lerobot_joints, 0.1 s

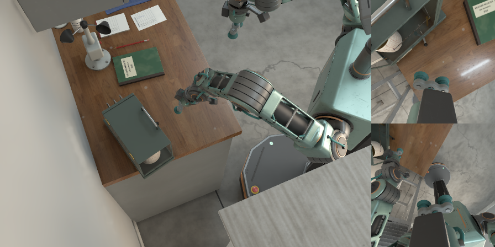R joints 160 -11 48 74 56 -81 -8, 459 24 496, 0 0 -100, 0 -100 0, 40. L joints 136 8 21 111 23 -2 2, 589 194 174, 43 1 -90, 4 -100 0, 40. Torso joints 784. Camera 286 796 1493, 18 -37 -91, -92 -39 -2
{"right_j1.pos": 159.8, "right_j2.pos": -10.9, "right_j3.pos": 47.5, "right_j4.pos": 73.6, "right_j5.pos": 56.2, "right_j6.pos": -80.7, "right_j7.pos": -7.9, "right_grip.pos": 100, "left_j1.pos": 136.5, "left_j2.pos": 8.4, "left_j3.pos": 21.0, "left_j4.pos": 110.7, "left_j5.pos": 23.4, "left_j6.pos": -1.8, "left_j7.pos": 1.6, "left_grip.pos": 100, "t1.pos": 784.3}

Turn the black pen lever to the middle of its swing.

{"right_j1.pos": 158.8, "right_j2.pos": -10.0, "right_j3.pos": 48.4, "right_j4.pos": 73.6, "right_j5.pos": 56.1, "right_j6.pos": -80.1, "right_j7.pos": -7.7, "right_grip.pos": 100, "left_j1.pos": 135.4, "left_j2.pos": 8.4, "left_j3.pos": 20.7, "left_j4.pos": 109.8, "left_j5.pos": 23.0, "left_j6.pos": -1.6, "left_j7.pos": 1.3, "left_grip.pos": 100, "t1.pos": 784.0}
